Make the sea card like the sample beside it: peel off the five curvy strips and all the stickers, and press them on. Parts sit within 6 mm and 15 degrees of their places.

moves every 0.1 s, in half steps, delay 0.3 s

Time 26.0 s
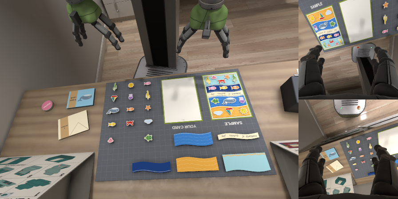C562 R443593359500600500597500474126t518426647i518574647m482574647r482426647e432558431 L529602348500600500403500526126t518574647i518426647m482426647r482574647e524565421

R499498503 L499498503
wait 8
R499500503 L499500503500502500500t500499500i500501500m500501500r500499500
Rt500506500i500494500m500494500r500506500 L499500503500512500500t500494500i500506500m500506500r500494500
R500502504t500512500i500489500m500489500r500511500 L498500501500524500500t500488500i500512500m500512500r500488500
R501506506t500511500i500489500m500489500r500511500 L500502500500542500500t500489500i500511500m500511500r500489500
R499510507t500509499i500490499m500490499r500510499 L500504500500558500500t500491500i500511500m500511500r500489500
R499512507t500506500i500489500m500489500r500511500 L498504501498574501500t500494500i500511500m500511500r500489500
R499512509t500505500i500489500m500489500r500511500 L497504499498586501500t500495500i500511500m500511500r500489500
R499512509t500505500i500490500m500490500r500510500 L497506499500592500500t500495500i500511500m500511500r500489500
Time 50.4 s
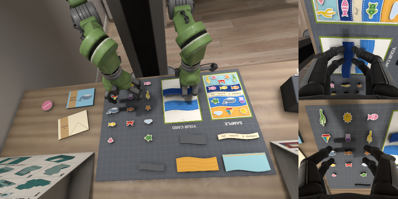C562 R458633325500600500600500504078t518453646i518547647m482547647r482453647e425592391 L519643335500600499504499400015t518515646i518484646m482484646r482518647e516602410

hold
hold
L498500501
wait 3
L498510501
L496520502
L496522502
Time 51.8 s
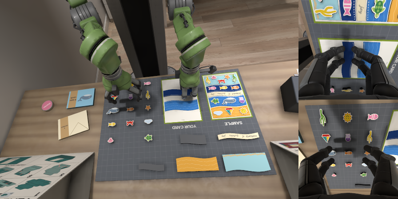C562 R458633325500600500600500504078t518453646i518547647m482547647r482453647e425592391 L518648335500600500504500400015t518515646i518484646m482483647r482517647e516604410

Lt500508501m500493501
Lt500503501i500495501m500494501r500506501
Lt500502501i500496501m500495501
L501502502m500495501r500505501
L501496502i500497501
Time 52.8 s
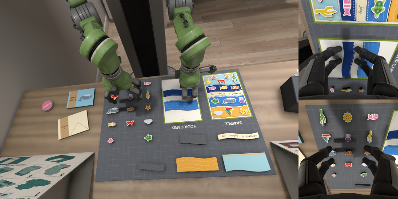C562 R458633325500600500600500504078t518453646i518547647m482547647r482453647e425592391 L518647335500600500504500400031t518523647i518476647m482475647r482525647e515603409

L481508491
L493510499i500501500
L499512503
L501510502
L499512503
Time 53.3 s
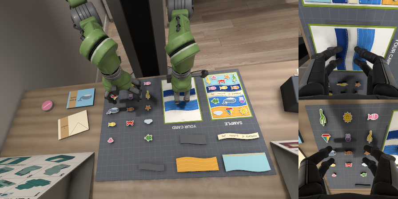C562 R458633325500600500600500504078t518453646i518547647m482547647r482453647e425592391 L510647330500600500504500400029t518522647i518477646m482477646r482523646e515603405

hold
hold
L501504502m500500501
L503494501r500500501
L508478494
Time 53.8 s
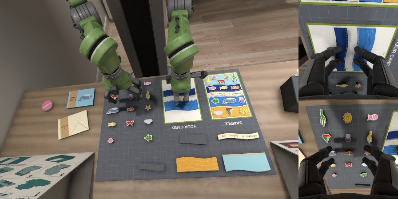C562 R458633325500600500600500504078t518453646i518547647m482547647r482453647e425592391 L510647330500600500504499400028t518522647i518477646m482477646r482522646e515604405

L520462485500502500500t500497500i500503500m500503500r500498500
L533466471500504500500t500498499i500503499m500504499r500497499
L546476459500506500500t500494498i500508497m500509497r500491497
L560488446500506500500t500499500i500501500m500501500r500499500
L569496436498506501500t500497499i500504499m500504499r500496499
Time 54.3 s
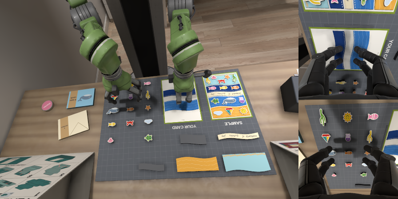C562 R458633325500600500600500504078t518453646i518547647m482547647r482453647e425592391 L514642327500600500502500400024t518520647i518480647m482479647r482521647e515601401

L572500435497508499500t500501501i500499501m500498501r500501501
L572498435499508498500t500499500i500502500m500503500r500497500
L574496434499508498500t500501501i500499501m500498501r500501501
L573496432497508499500i500499501
L572500435497508499500
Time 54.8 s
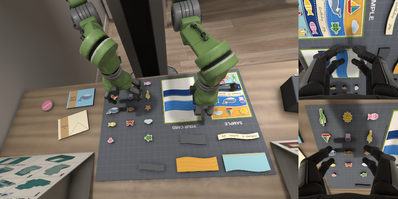C562 R458633325500600500600500504078t518453646i518547647m482547647r482453647e425592391 L532641310499600501496501400019t518518646i518483646m482483646r482517646e520599383

L572500435497506499500
L564500440497506499500
L552500450497506497500
L538502467
L526502478497502499500
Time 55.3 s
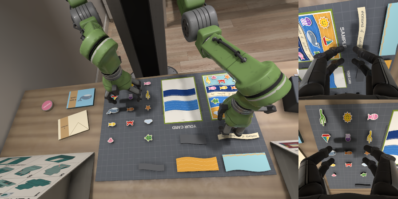C562 R458633325500600500600500504078t518453646i518547647m482547647r482453647e425592391 L551641293499600501490501401020t518518647i518482647m482482646r482518646e530594365

L512500488499502498500
hold
L496498502
hold
hold
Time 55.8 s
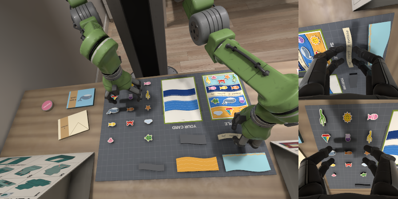C562 R458633325500600500600500504078t518453646i518547647m482547647r482453647e425592391 L557642287500600501487501401020t518518647i518482647m482482647r482518646e533591359

hold
L499512503
L501524502
L501526502
L498516501
L498508501
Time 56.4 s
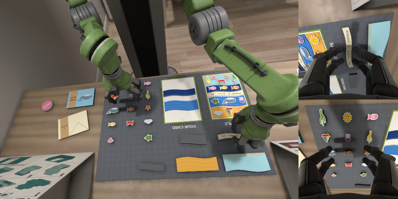C562 R458633325500600500600500504078t518453646i518547647m482547647r482453647e425592391 L557643287500600500487500401020t518518647i518482647m482482647r482518646e533592360

hold
L499498503
Lt500497500i500503500m500503500r500498500
Lt500495500i500505500m500505500r500495500
Lt500495500i500505500
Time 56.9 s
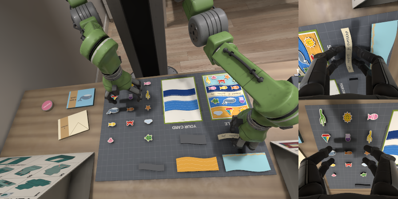C562 R458633325500600500600500504078t518453646i518547647m482547647r482453647e425592391 L557647287500600500487500401020t518518647i518482647m482482647r482518646e533593360

Lt501500500i500505500m500505500r500501500
Lt500501500i500505500m500505500r500501500
Li500501500m500505500
Lt500495498i500504498m500503498r500493498
Lt500491497i500508496m500506497r500489496
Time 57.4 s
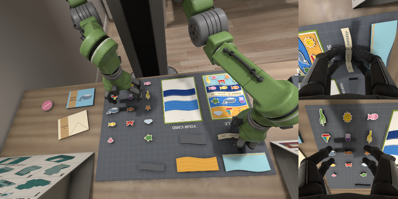C562 R458633325500600500600500504078t518453646i518547647m482547647r482453647e425592391 L557647287500600500487500401013t519516647i518487647m482487647r482516647e533593360

L498498501
L499494503t500495498m500506497
L497490503t500498499i500507497m500506497r500492497
L489478511t500497499i500508497m500508497r500491497
L478470520t500495498i500508496m500509496r500490496
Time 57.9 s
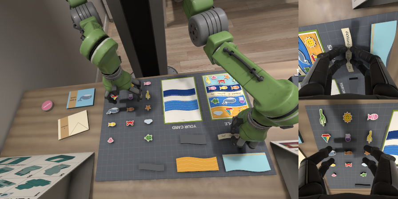C562 R458633325500600500600500504078t518453646i518547647m482547647r482453647e425592391 L557646287500600500487500401003t519509645i518491645m482491645r482512645e533592360

L464476533t500494498i500509496m500510496r500489496
L452484544
L437492557
L430496565
L426500566
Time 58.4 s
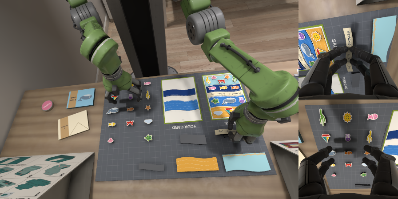C562 R458633325500600500600500504078t518453646i518547647m482547647r482453647e425592391 L552642292501600500487500401002t519510645i518492645m482491645r482511646e529594366

L424500567
L425500569
L425502569
L423504570
L426506566
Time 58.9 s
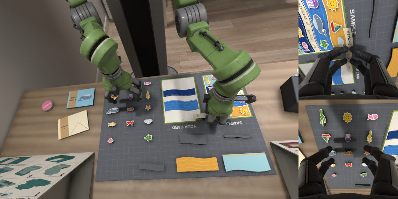C562 R458633325500600500600500504078t518453646i518547647m482547647r482453647e425592391 L534641308501600499487499401002t519510645i518492645m482491645r482511646e520599384

L434508560
L444510552
L457510538
L472508525501500502500
L486504513
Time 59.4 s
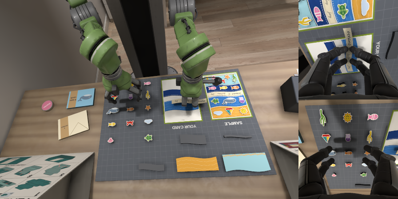C562 R458633325500600500600500504078t518453646i518547647m482547647r482453647e425592391 L516642325501600499487500401002t519510645i518492645m482491645r482511646e515601400

L496502506
hold
hold
L501510502500494500500
L501520502500488500500
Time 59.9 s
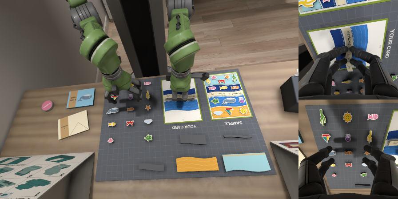C562 R458633325500600500600500504078t518453646i518547647m482547647r482453647e425592391 L511644329500600500487500401002t519510645i518492645m482491645r482511646e515601403

L501522502500490500500
L499518503
L499510503t500498499i500504498m500505498r500494497
Lt500504500i500496500m500497500r500501499
Lt500508501i500490501m500492501r500507501
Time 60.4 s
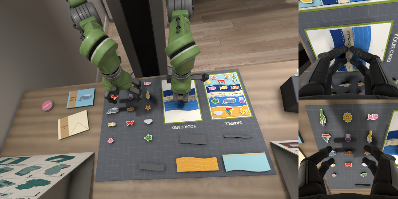C562 R458633325500600500600500504078t518453646i518547647m482547647r482453647e425592391 L511647329500600500493500400002t519510645i518492645m482491645r482511646e515603404

Lt500509501i500489502m500490501r500508501
Lt500509502i500489503m500489502r500509502
Lt500509502i500490502m500489502r500509502
Lt500507502i500492502m500491502
Lt500505502i500493502r500506502
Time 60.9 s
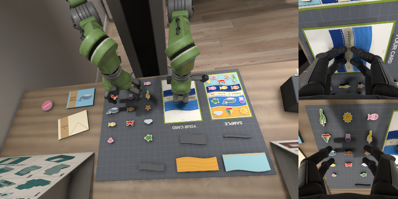C562 R458633325500600500600500504078t518453646i518547647m482547647r482453647e425592391 L511648329500600500493500400012t519514645i518487645m482487645r482514645e515603404

L500498504t500499500i500502500m500501500r500499500
L501492502t500494499i500509498m500509498r500491498
L501488491t500489496i500515495m500515495r500485495
L498486481t500491497m500513496
L498494479t500504501i500493502m500494502r500506502
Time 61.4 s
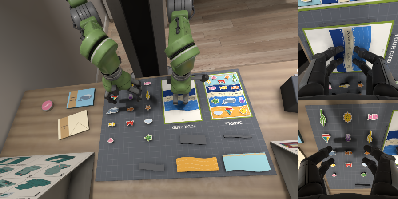C562 R458633325500600500600500504078t518453646i518547647m482547647r482453647e425592391 L511647329500600500493500400023t519520647i518481646m482480646r482519646e515603404

L499502483t500507503m500490504r500511504
L501508491
L499510498
L499512503
L499512503e500514500
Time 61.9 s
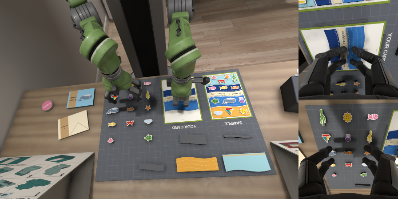C562 R458633325500600500600500504078t518453646i518547647m482547647r482453647e425592391 L511646325500600500493500400017t519517646i518484646m482484646r482516646e515602399

Lt500501500
R500500500
hold
hold
L499502503i500499501
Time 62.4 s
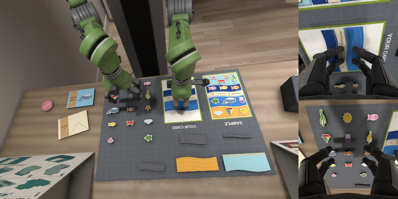C562 R458633325500600500600500504078t518453646i518547647m482547647r482453647e426592391 L511647324500600499493499400020t519518646i518482646m482482646r482518646e515604399

L500494500t500505501i500496501m500496501r500505501
L500476489t500511501i500489501m500489501r500512501
L499462472500498500500t500513500i500485500m500486500r500515500
L499464451i500490500m500490500r500510500
L497478432500496500500
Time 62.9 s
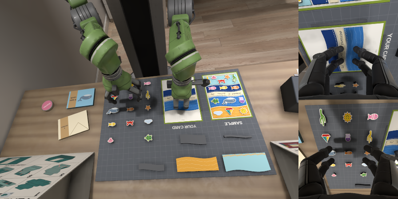C562 R458633325500600500600500504078t518453646i518547647m482547647r482453647e426592391 L511644322500600500493500400034t519526647i518475647m482475647r482525647e515603398

L497490410497494499500t500501500r500501500
L497496395497494499500
L498496388498494501500
L499496390498494501500
L499498390497494499500
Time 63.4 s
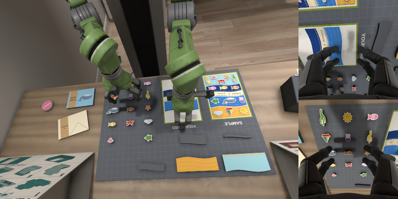C562 R458633325500600500600500504078t518453646i518547647m482547647r482453647e425592391 L510641303500600501497501400048t519532647i518468647m482468647r482532647e514597378

L498500392497496499500
L497500401496496500500
L498502418496496500500
L498502440496496500500
L499500461
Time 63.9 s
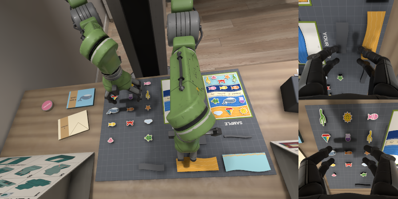C562 R458633325500600500600500504078t518453646i518547647m482547647r482453647e425592391 L510641275500600501501501400048t519532647i518468647m482468647r482532647e513585351

L499500483
L500498496
hold
hold
L502514499
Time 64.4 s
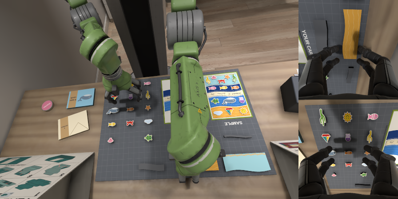C562 R458633325500600500600500504078t518453646i518547647m482547647r482453647e425592391 L510641265500600500503500400048t519532647i518468647m482468647r482532647e513578343

L505526496
L504526498
L503518501
hold
hold
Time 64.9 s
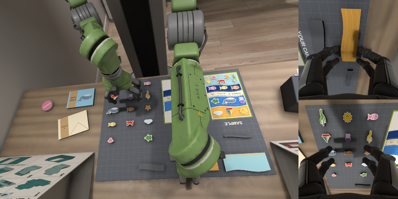C562 R458633325500600500600500504078t518453646i518547647m482547647r482453647e425592391 L510645264500600500503500400048t519532647i518468647m482468647r482532647e513578342

hold
Lt500497500i500503500m500503500r500497500
Lt500491500i500509500m500509500r500491500
Lt500488500i500513500m500512500r500487500
Lt500497499i500502499m500502499r500497499
Lt500498499i500505498m500505498r500495498
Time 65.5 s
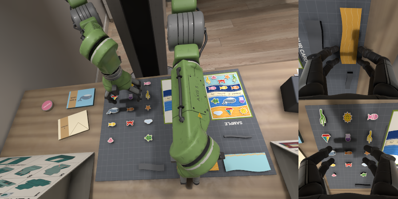C562 R458633325500600500600500504078t518453646i518547647m482547647r482453647e425592391 L510647264500600500503500400045t519530647i518469647m482470647r482531647e513579342

L500504504t500498498i500506497m500506497r500494497
L500502504t500494499i500509498m500509498r500491498
L500498504i500509498m500508498r500491498
L498490505t500495499i500509498m500509498r500490498
L497480514t500495498i500510497m500510497r500488497
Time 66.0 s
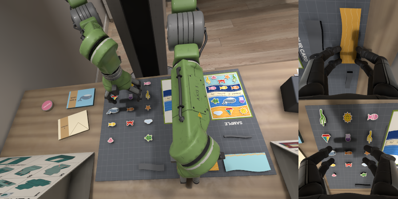C562 R458633325500600500600500504078t518453646i518547647m482547647r482453647e425592391 L510646264500600499503499400032t519524646i518476645m482477645r482524646e513578342

L495472530t500494498i500511497m500511497r500487496
L492476553
L487484573
L484492591
L482498601
